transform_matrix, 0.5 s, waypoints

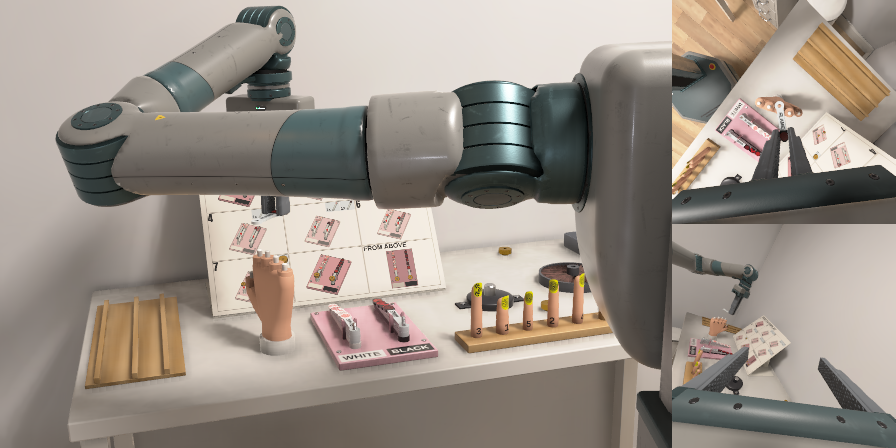R 546 -79 343, 35 94 -7, 87 -29 40, 128. L 422 532 215, 1 1 -100, 38 92 1, 15. Camera -738 311 498, 96 11 -26, 10 -99 -4
right matrix: -0.350 0.870 0.347 0.546 0.200 -0.292 0.935 -0.079 0.915 0.396 -0.072 0.343; gripper: 0.128
left matrix: -0.924 0.383 0.008 0.422 0.383 0.924 0.008 0.532 -0.004 0.010 -1.000 0.215; gripper: 0.015

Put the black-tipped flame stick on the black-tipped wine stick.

right matrix: -0.351 0.870 0.347 0.546 0.199 -0.293 0.935 -0.080 0.915 0.397 -0.071 0.342
left matrix: -0.996 -0.091 0.004 0.431 -0.091 0.996 0.001 0.388 -0.004 0.000 -1.000 0.154; gripper: 0.000
